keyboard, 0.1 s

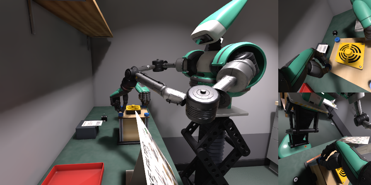R 35 262 906, -1 100 1, 65 1 -76, 8, tips 17 33 125, 23 58 125, 6 55 123, -10 41 66, -21 39 60. L -96 254 754, 1 100 -1, 78 -1 -62, 8, tips 15 -36 124, 24 -59 125, 6 -59 125, -10 -40 66, -21 -39 59. Base. Camera 450, 0 21 98, 100 0 0

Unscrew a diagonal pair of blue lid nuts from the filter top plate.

R> r1 q12 x1 thumb -1 1 -1 middle 0 1 1 L> e12 x1
